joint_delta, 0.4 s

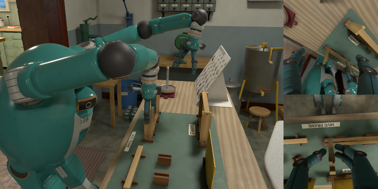R joints 123 42 -89 108 106 -76 -1, 399 5 104, 0 2 -100, 0 100 2, 21, tips 0 -20 145, 12 18 147, -12 18 146. L joints 116 68 -78 69 -62 109 -22, 521 276 240, -22 -14 -96, 58 -81 -1, 126, tips 0 75 145, 12 -74 147, -12 -74 147. Torso joints 441. Base. Camera 537 -867 534, -17 92 -35, 98 19 0

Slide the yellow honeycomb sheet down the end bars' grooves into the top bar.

R507504508497511490497503t500498500i500502500m500503500 B500500500
